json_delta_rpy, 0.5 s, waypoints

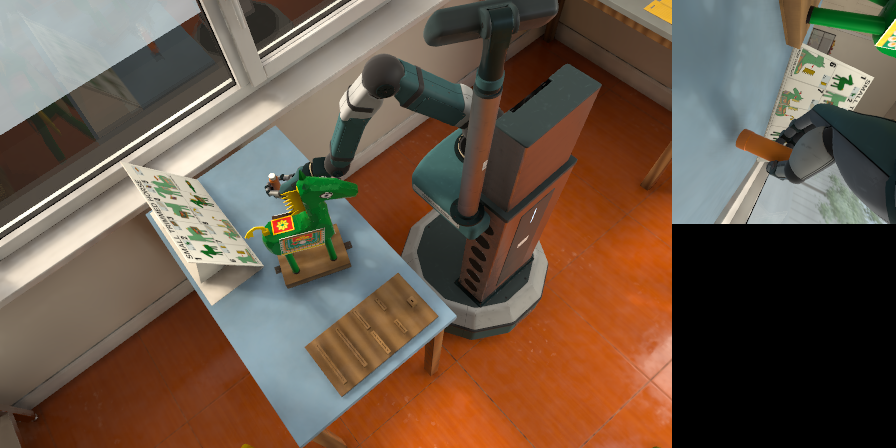R 444 483 796, 88 22 -43, -25 97 0, 21, tips 15 26 124, 21 63 126, 4 62 125. Base. Camera -461 728 2108, 44 -20 -88, -63 -77 -14

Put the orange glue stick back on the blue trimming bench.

{"arm": {"position": {"x": -1.3, "y": -81.8, "z": 41.6}, "rotation": {"roll": 0.4, "pitch": -0.2, "yaw": -5.0}, "grip": 0.07, "thumb": {"thumb_x": 1.4, "thumb_y": 16.5, "thumb_z": -4.1}, "index": {"index_x": -0.6, "index_y": -11.5, "index_z": -3.0}, "middle": {"middle_x": 0.6, "middle_y": -3.9, "middle_z": -1.7}}}
